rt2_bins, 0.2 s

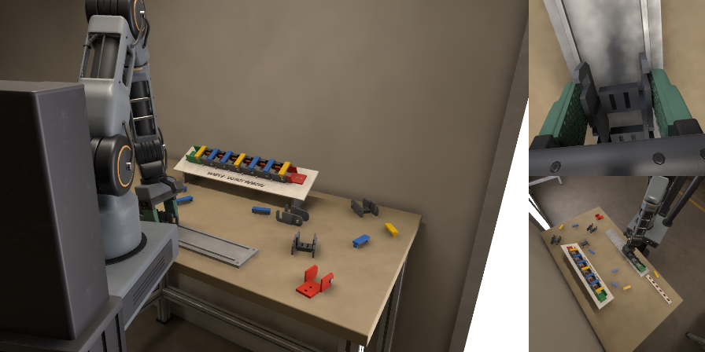R 331 -3 38, -7 -19 -98, -93 37 -1, 59. Base. Camera -558 -397 489, 94 13 -33, 15 -99 3

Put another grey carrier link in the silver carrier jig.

0 128 128 128 128 128 128 65 128 128 128
